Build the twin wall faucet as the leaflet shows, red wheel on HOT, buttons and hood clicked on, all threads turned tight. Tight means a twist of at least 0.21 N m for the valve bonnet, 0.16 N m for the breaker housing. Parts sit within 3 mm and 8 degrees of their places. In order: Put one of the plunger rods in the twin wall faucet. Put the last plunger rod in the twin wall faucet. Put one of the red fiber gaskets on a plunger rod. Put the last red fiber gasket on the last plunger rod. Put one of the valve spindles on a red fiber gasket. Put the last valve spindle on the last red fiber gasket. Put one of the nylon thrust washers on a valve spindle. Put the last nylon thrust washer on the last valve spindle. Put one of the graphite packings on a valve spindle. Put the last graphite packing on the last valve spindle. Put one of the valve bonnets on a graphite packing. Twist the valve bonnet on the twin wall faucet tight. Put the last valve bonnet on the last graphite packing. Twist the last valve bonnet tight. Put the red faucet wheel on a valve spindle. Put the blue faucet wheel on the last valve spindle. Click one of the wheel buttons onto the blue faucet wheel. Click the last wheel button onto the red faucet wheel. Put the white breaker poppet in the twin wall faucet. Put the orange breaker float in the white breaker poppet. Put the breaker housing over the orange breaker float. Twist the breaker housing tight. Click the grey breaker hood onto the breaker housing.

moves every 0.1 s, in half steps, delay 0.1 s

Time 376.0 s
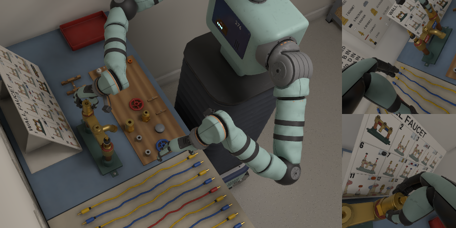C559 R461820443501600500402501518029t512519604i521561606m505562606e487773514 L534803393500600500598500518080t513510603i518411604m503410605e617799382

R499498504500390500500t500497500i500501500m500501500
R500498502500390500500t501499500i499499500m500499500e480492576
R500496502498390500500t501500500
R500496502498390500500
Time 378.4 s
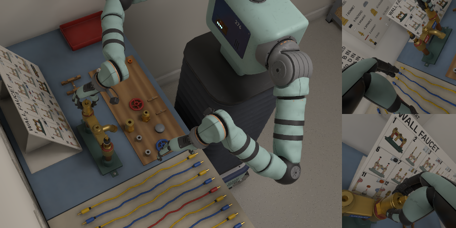C559 R461821443501600499400501506025t512521604i521558605m505558605e485771517 L534803393500600500598500518080t513510603i518411604m503410605e617799382

R504494503502522502500t500499500i500502500m500502500
Rt501498500i499502500m500502500
Rt500497500i499503500m500502500
Ri499503500
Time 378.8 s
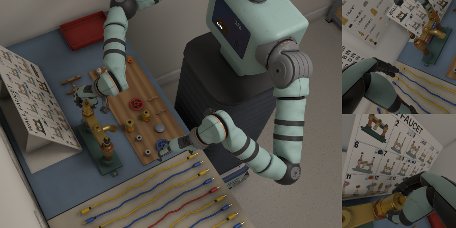C559 R461820443500600499406501533029t511519604i521560605m505561605e488770510 L534803393500600500598500518080t513510603i518411604m503410605e617799382

Ri500502500m500500499
R500498502500476500500t501498500i500499500m500499500
R500498502500432500500t501499500i500499500e475502557
R499498504500402500500
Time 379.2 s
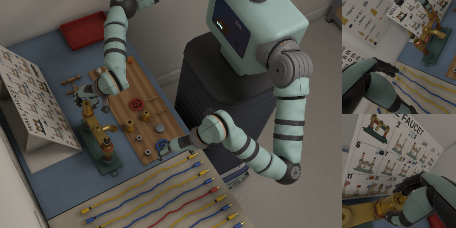C559 R461820443500600500403500526033t511517604i520563605m505562605e487770512 L534803393500600500598500518080t513510603i518411604m503410605e617799382

R501496506498390500500t501500500
R501496504498390500500
R501496504498390500500
R502498502498390500500
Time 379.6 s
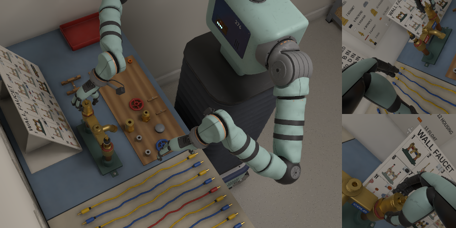C559 R461820443500600501413500450033t512516604i520562605m505562605e481771530 L534803393500600500598500518080t513510603i518411604m503410605e617799382

R500496502498390500500m501501500
R500496502498390498500
R498496502498392498500
R498496502498392500500t500504500i500495500m500495500
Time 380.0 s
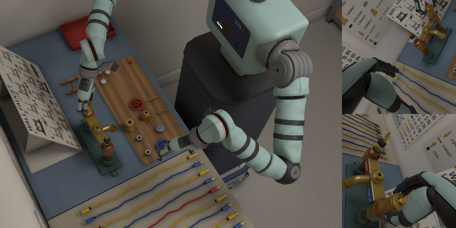C559 R461821443500600501480501402033t512516604i520562605m505562605e480770537 L534803393500600500598500518080t513510603i518411604m503410605e617799382

R502496500498390500500
R504494499496414497500t500504500i500495500m500495500
R506496501498460498500t500504500i500501500m500501500
R504496503500516500500t501515496i499493498m500493497
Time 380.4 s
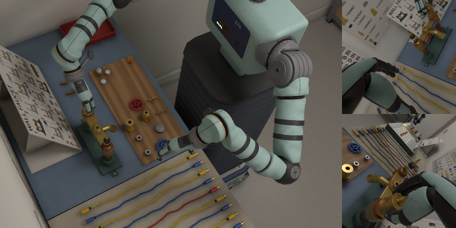C559 R460820443500600499553499415027t513518604i520558606m505558605e483773524 L534803393500600500598500518080t513510603i518411604m503410605e617799382

R501496504502570500500t503532488i498485495m499486494
R501496504502600500500t505542479i497478492m499480491
R502496502500608500500t506540480i497479492
R504496501498608500500t506538481m499479491
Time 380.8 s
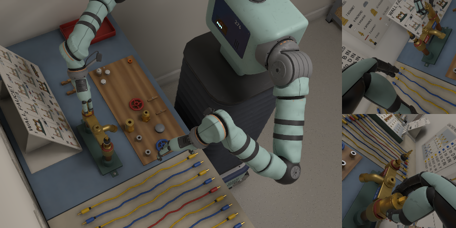C559 R460821443500600501514501401023t512521604i521557605m505557605e481772533 L534803393500600500598500518080t513510603i518411604m503410605e617799382

R504496501498606500500t506535484i496481493m499482492
R504496501498604500500t506528488i496485495m499485494
R502496500500606502500t506521493i497489497m499488496
R502496502500610502500t506516496i498491498m499491497
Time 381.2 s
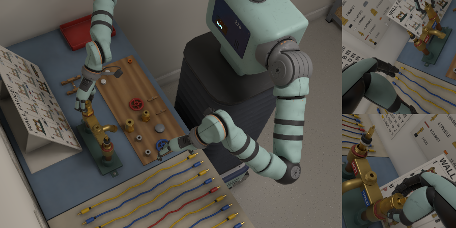C559 R461821443501600500438501421023t510522604i521556605m506558605e479767536 L534803393500600500598500518080t513510603i518411604m503410605e617799382

R502496502500610502500t505513497i499492498m499492498
R502496500502610500500t502508499i499495499m500496499e525494409
R504496501502610500500t499501500i500499500m500499500
R504496501502588502500t498500500i500501500m501501500
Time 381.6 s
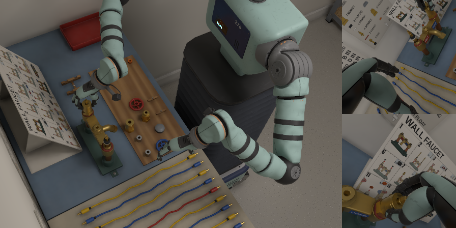C559 R460821443501600499400501493025t513520604i520557605m505558605e483767520 L534803393500600500598500518080t513510603i518411604m503410605e617799382

R504498503502544502500t499499500m500501500
R504498503502492502500t500498499i500502499m500501499
R501498504502438500500t500497499m500502499
R501496506500404500500t500496500i499504500m500503500
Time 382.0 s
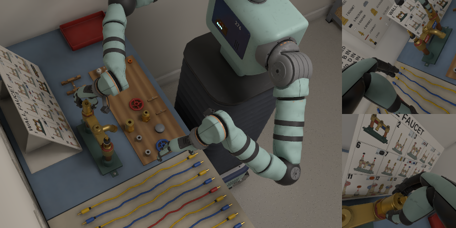C559 R461821443500600499404500527029t511519604i521560605m505561605e486767512 L534803393500600500598500518080t513510603i518411604m503410605e617799382

R501496504500392500500t500497500m500503500e472504587
R500498502500390500500t500498500i500502500m500501500
R500498502498390500500t501499500i500499500m500499500
R499498504498390500500t502500500
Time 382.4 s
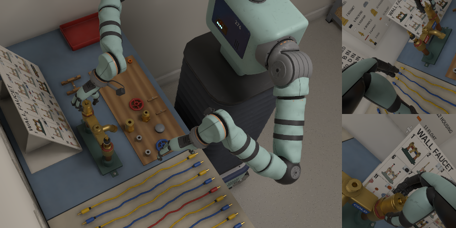C559 R461821443500600501413501451035t511515604i520563605m505564605e480768529 L534803393500600500598500518080t513510603i518411604m503410605e617799382

R499496504498390500500t502501500
R499496504498390500500
R498496502498392500500
R498496500498392498500t500504500i500495500m500495500
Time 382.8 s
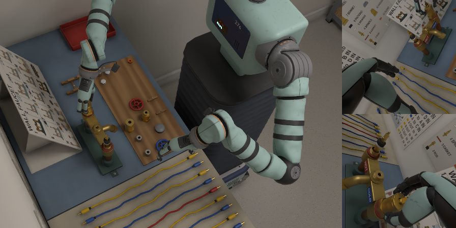C559 R461821443500600501478501402034t512516604i520562605m505562605e479768537 L534803393500600500598500518080t513510603i518411604m503410605e617799382

R500496500498390498500
R504496501498410498500i500495500m500495500
R506496501498454500500t500503501i500501500m500501500
R504496503500510500500t501513497i499494498m500494498
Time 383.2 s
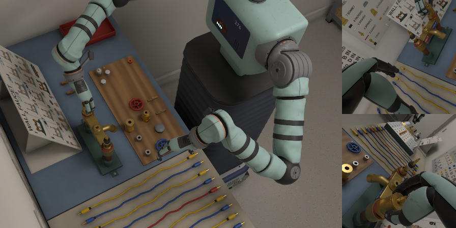C559 R460821443500600500552500415027t513518604i520558605m505558605e483772524 L534803393500600500598500518080t513510603i518411604m503410605e617799382

R501496504502566500500t503530489i498486495m500487494
R501498504502598500500t505542479i497478492m499480491
R501496504500604500500t506539480
R504496503498604500500t506538481m499480491
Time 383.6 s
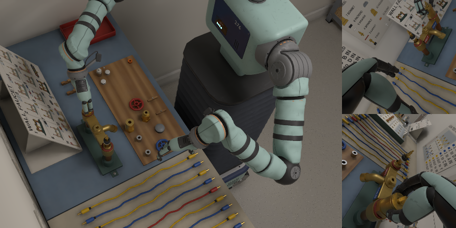C559 R460821443500600501517501401023t512521604i520557605m505557604e480771533 L534803393500600500598500518080t513510603i518411604m503410605e617799382

R504496501498604500500t506535484i498479493m500481492
R504496501498604500500t505529488i499483495m501485494
R504496501498608500500t504524491i499486496m501487495
R504496501500610500500t503515496i499491498m500492498
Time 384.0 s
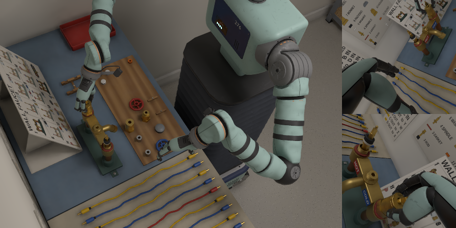C559 R461821443501600500442501419023t511522604i520557605m504557605e479765536 L534803393500600500598500518080t513510603i518411604m503410605e617799382

R504496501500610500500t501504499i499498499m499498499e517494420
R504496501502596502500t500499500i499501500m499500500
R504496501502554502500t500499500i499501500m499501500
R502496502502518502500t500499500i499501500m499501500
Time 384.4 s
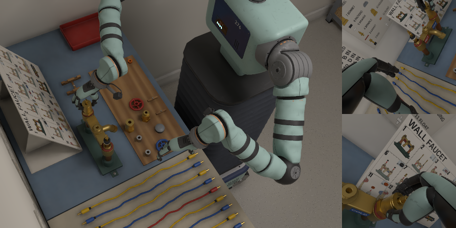C559 R461821443501600499401501485026t511520604i520559605m504559605e482764522 L534803393500600500598500518080t513510603i518411604m503410605e617799382

R501496504t500498500i500502500m500501500
Rt501495500i500504500m500503500
R502498502t501495500i500506499m501505499
R500506502t501493500i500508499m501508499
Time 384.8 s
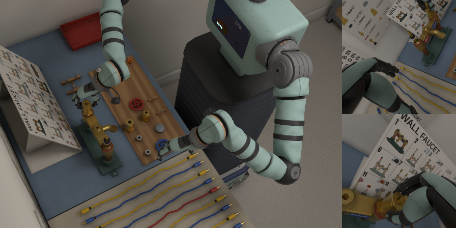C559 R461821443500600500400500492031t511518604i520562606m504561606e482764519 L534803393500600500598500518080t513510603i518411604m503410605e617799382

R500514502i500504500m501505500
R502518502
R502518502t501499500
R502516502
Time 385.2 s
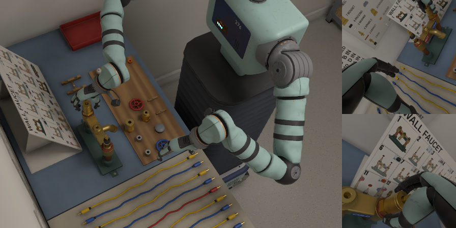C559 R461824443500600500400500493044t512511604i520568605m505568605e483766519 L534803393500600500598500518080t513510603i518411604m503410605e617799382

R501512504498488500500
R501506504498452500500
R502500502500420500500
R501498504500408500500e482492562
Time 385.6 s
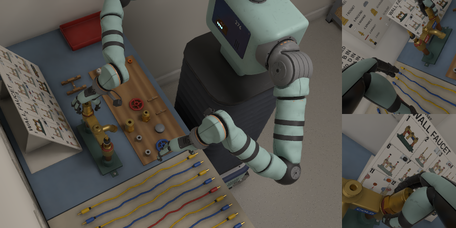C559 R461827443500600500403500476044t513511604i520567605m505568605e482768523 L534803393500600500598500518080t513510603i518411604m503410605e617799382

R501496504498404500500
R501496504498404500500
R499496504498406500500
R500496502498406498500
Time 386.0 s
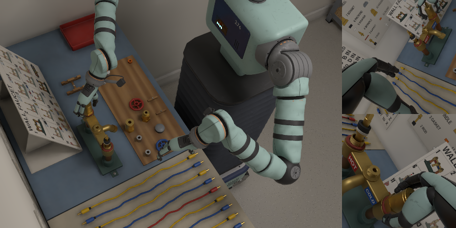C559 R461827443500600501442500418044t513511604i520567605m505568605e479766534 L534803393500600500598500518080t513510603i518411604m503410605e617799382

R500494500498406498500
R500494500498406500500
R500496502498404500500
R502496500498404500500
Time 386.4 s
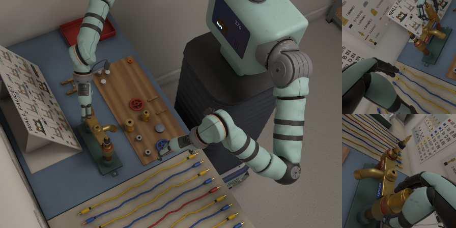C559 R461827443500600501510501401044t513511604i520567605m505568605e480769533 L534803393500600500598500518080t513510603i518411604m503410605e617799382

R504496501498418500500
R504496501500454500500
hold
R503496505502498500500
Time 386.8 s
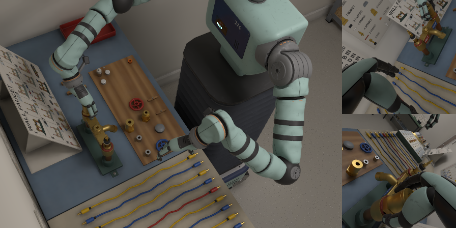C559 R461827443500600499562499421044t513511604i520567605m505568605e484773519 L534803393500600500598500518080t513510603i518411604m503410605e617799382

Rt500504500i500496500m501496500
R501498504500500500500t500510500i500491500m501491500
Rt500503500i500499500m500499500
Rt501515498i500493499m500494498
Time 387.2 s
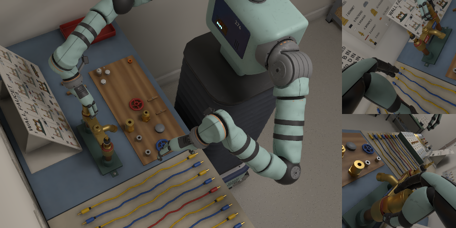C559 R461827443500600500563499422036t513515604i520564605m506564605e485772519 L534803393500600500598500518080t513510603i518411604m503410605e617799382

Rt502528491i499487497m499488496
Rt505541481i498479494m499480492
hold
Rt505541479i498479493m499480492
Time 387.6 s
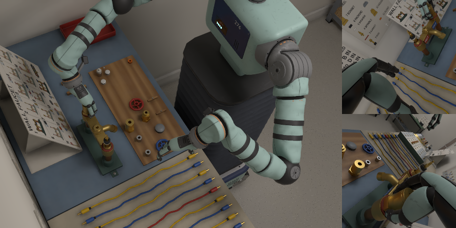C559 R461827443500600500563500422027t513520604i520559605m505560604e485772519 L534803393500600500598500518080t513510603i518411604m503410605e617799382

R504496501500512500500
R502496500500552500500t505539480m500481493
R502496500500586500500t504537483i497482494m500483494
R502496502500596500500t503534485i497484495m500485494e477468567
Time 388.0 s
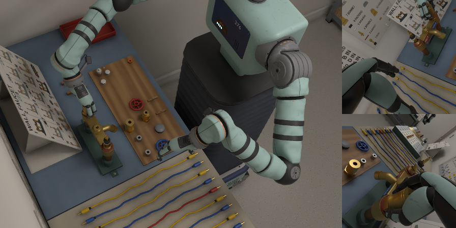C559 R461827443500600500548500412026t513520604i521559605m505559604e483773525 L534803393500600500598500518080t513510603i518411604m503410605e617799382

R502496502498598500500t503530488i498486496m499487495
R502498500498594500500t504527490i498487497m500488496
R502498500498592500500t506525491i498489497
R500496502500594500500t509524492
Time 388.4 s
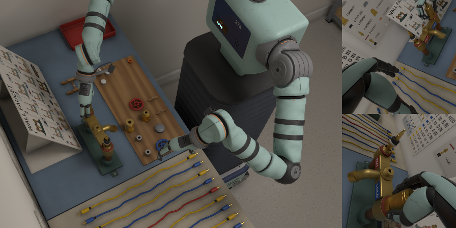C559 R461827443500600501477500403027t508520604i521558605m506561605e478764535 L534803393500600500598500518080t513510603i518411604m503410605e617799382

R498496502500592500500t512523493i498491498m498486496
R497496504498560502500t515523493m497484495
R502494502498524502500t516524492i498490497m498488495
R504494501t517522494m499490497
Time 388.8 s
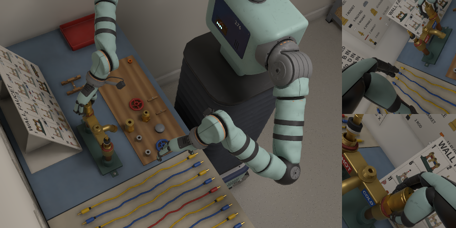C559 R460828443500600499427500432024t504522603i521559605m506559605e479763532 L534803393500600500598500518080t513510603i518411604m503410605e617799382

Rt518520494i497490497m499491497
Rt519519494m500492497
hold
Ri497489497 Li501500500m501500500
Li502500500
Lm502500500
hold
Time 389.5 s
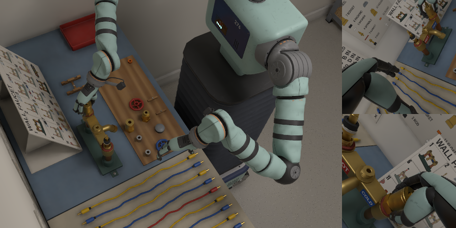C559 R460827443500600499426499433025t505522603i521559605m505559605e479763532 L534803393500600500598500518080t513510603i519411604m505410605e617799382

hold
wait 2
Rt513514497i497491498m499493498 L496496510500502500500t500498501i500505501m500503500
Rt505505499i499497499m500498499 L489496520t500492501i500511501m500508500
Rt500499500i500501500m500501500 L478502537500504500500t500488501i500514501m500512500
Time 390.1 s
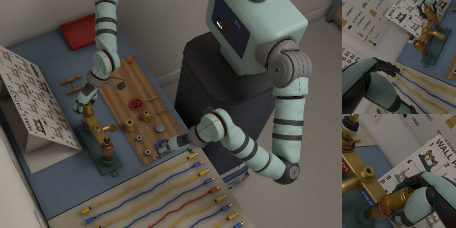C559 R460827443500600499425499433025t504522603i521559605m505559605e479763532 L533803394500600500599500517080t513510604i520414605m505412605e616799382

Rt501499500 L467508555500508500500t500489501i500512500m500512500
Rt501498500i500502500m500502500 L459522566500512500500t500491500i500511500m500512500e445528526
R502494500t502498500i500503500m500502500 L454538574500514502500t500495499i500504500m500510500e445542542
R502486502t503494500i500506500m500505500 L452548575500514502500t500497498i500504500m500505500e452544549
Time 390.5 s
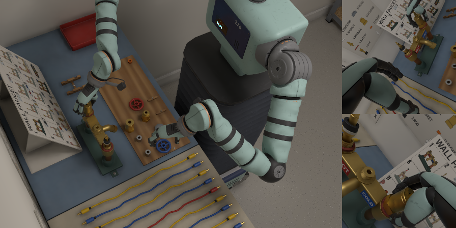C559 R461827443500600499425499434030t503519603i521561605m505562605e479763531 L524807406501600500599499510054t513496606i520430606m505427605e607801384

R502474502t507490501i499507500m500508500 L454552572500514500500t500496500i501500500m500501500e460540550
R502454502t508492501i499504500m500506500 L456554572502512500500t500491500i500507499m500506499e464538551
R501436504t506496501m500502500 L456556572502512502500t500499500i500501500m500502500e468534552
R500422510t503500500 L454556572500514502500t500497500i500502500m500502500e468528550
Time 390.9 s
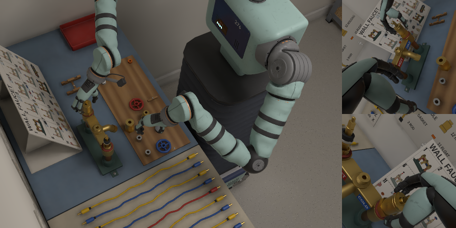C559 R461820443500600499425499434046t510510604i521568605m505569605e478760532 L514820422501600500600499500043t513490605i520434605m505433605e597810395

R500420524t501501500 L454554570500514502500i500498500m500499500
R497452556 L456556570500512502500t500499500m500499500
R494490586 L459558568500512502500
R495516598 L465556557500512502500
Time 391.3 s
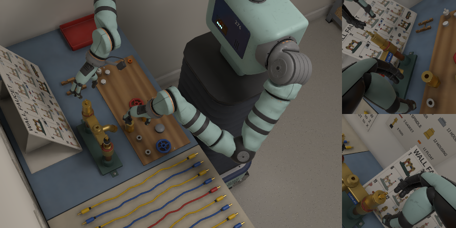C559 R460808452499600499425499434045t512510604i521568605m505568605e477751539 L503833437501600500600499490043t513489605i520433605m505433605e589815406

R495528598 L473550544502510502500
R495534596502500498500 L483536528502506502500
R495536592 L492522511
R496538590 L499512504500502500500
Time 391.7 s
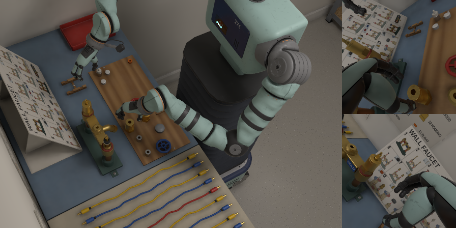C559 R458814473500600499425499434045t512510604i521568605m505568605e478752559 L497843446500600500599500484044t513489605i520433605m505433605e585817412

R496540587500502500500
R499540573
R499540557
R501532535
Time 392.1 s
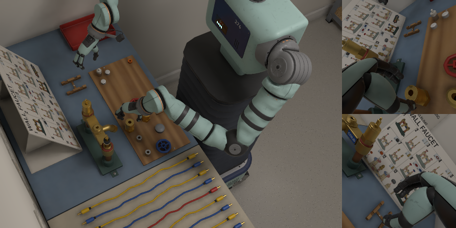C559 R457824491500600499424499435045t512510604i521568605m505568605e483754575 L497844447500600500599500483044t513489605i520433605m505433605e585817412

R501520516
R501508504
R502500500
hold
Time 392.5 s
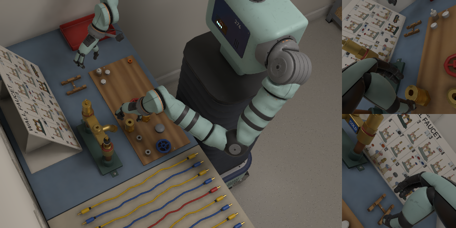C559 R456828495500600499424499435045t512510604i521568605m505568605e485756579 L497844446500600500599500483044t513489605i520433605m505433605e585817412

hold
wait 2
R505496497 L502496498
L501496496
R503496496
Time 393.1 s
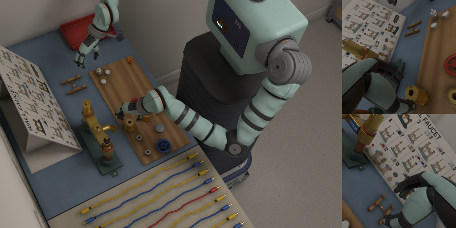C559 R457828495500600499424500435045t512510604i521568605m505568605e485756578 L497844446500600500599500483044t513489605i520433605m505433605e585817412

hold
hold
hold
L504510499
L502522498502500502500
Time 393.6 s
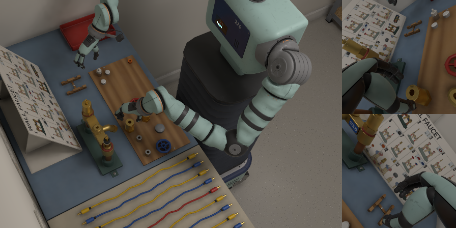C559 R456828494500600499424499435045t512510604i521568605m505568605e485756578 L497844446500600500599500483044t513489605i520433605m505433605e585817412

L502532498
L502538498
L502530500
L502520500
